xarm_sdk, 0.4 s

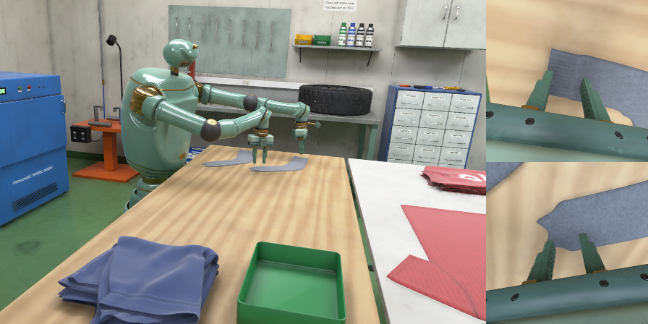R 548 12 46, 1 -1 -100, 83 56 0, 35. L 701 291 49, 12 1 -99, 3 -100 0, 41. Base. Camera 980 -1622 525, -29 92 -28, 95 31 5
right.set_servo_cartesian([547.8, 12.1, 46.5, -179.8, 0.8, 123.8])
right.set_gripper_position(272)
left.set_servo_cartesian([700.8, 291.4, 49.3, -179.8, -7.1, 1.6])
left.set_gripper_position(314)
base.move(0.0, 0.0, 0.0)

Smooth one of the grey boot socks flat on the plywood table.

right.set_servo_cartesian([543.0, 12.7, 30.8, -179.8, 0.8, 123.8])
left.set_servo_cartesian([700.0, 284.6, 32.1, -179.8, -7.1, 1.6])
base.move(0.0, 0.1, 0.0)
